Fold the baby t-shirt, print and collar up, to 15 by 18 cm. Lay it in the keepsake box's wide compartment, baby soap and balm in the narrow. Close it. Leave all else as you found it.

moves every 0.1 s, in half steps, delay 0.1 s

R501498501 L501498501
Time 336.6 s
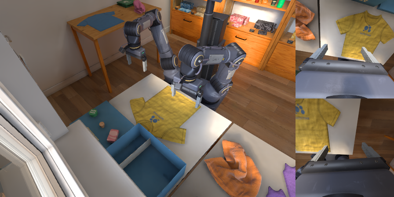C546 R474655465500600500422500563110e501614537 L533647386500600500422500563110e591618429

E503510
E511535
E521565
E528585
E528584
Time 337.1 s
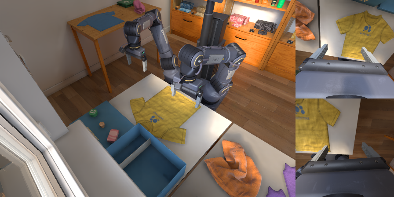C546 R474655465500600500422500563110e501614536 L533647386500600500422500563110e591618429

E520561
hold
hold
hold
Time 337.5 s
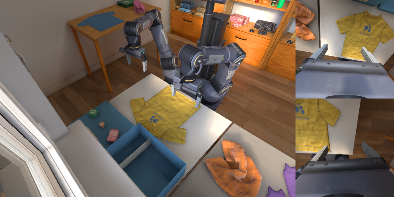C546 R474655465500600500422500563110e501614536 L533647386500600500422500563110e591618429

hold
hold
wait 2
B503507495
B510519484
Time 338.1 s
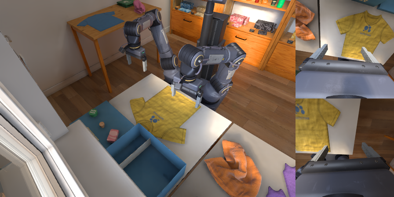C546 R474655465500600500422500563110e501614536 L533647386500600500422500563110e591618429

B518533472
B523541466
B523541466
B518534472
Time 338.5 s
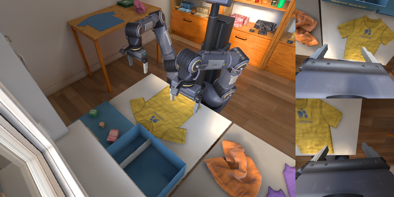C546 R476655459500600500427500568110e508614529 L529647377500600500427500568110e590619416

B511521483
hold
hold
hold
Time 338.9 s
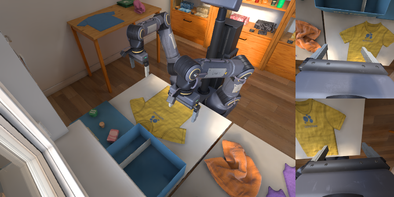C546 R478655454500600500431500572110e513614523 L527648369500600500431500572110e590618405

hold
hold
hold
hold
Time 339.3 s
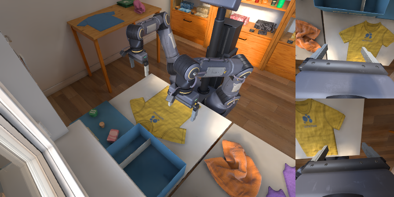C546 R478655455500600500431500572110e513614523 L526647370500600500431500572110e590618405

hold
R501500501 L501500501
Re500492500 Le503492500
Re500484503 Le507482498
Re500478503 Le510476498
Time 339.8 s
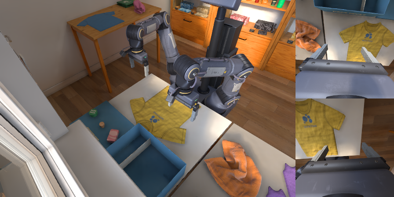C546 R478655455500600500431500572110e513613523 L526647370500600500430500572110e590618405

Re501474504 Le511472500
R501500501e501470504 Le511468500
Re501466504 L501500501e513462501
Re501462504 Le513460501
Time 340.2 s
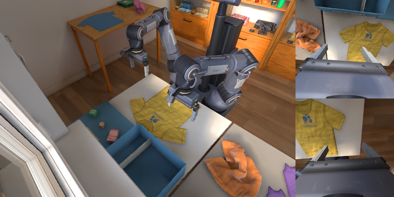C546 R478655455500600500431500572110e513608524 L526648370500600500431500572110e592612405

R501500501e500460503 Le511458500
Re500458503 Le510456498
Re500458500 Le510456498
Re499458499 Le507458498
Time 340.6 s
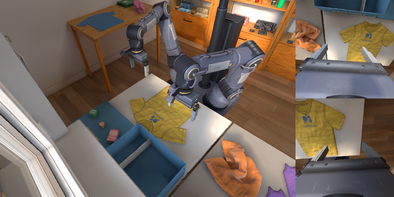C546 R478656455500600500431500572110e514600525 L526648370500600500430500572110e595603405

Re499458499 Le507458498
Re497458497 Le506458497
Re497458497 Le503458497
Re496458496 Le503458497
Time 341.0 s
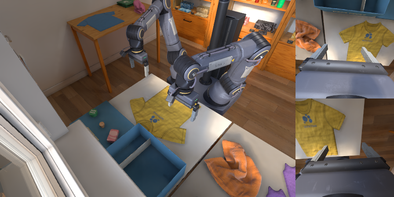C546 R478656455500600500431500572110e513591525 L526648370500600500431500572110e596594405

Re496460496 Le500460497
R501498501e496466496 Le500468497
Re496474496 L501498501e500474497
R501496501e497480497 Le500480497
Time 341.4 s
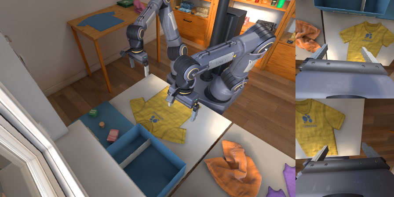C546 R478656455500600500431500572110e512581524 L526648370500600500430500572110e597585404

Re497484497 L501496501
hold
hold
hold
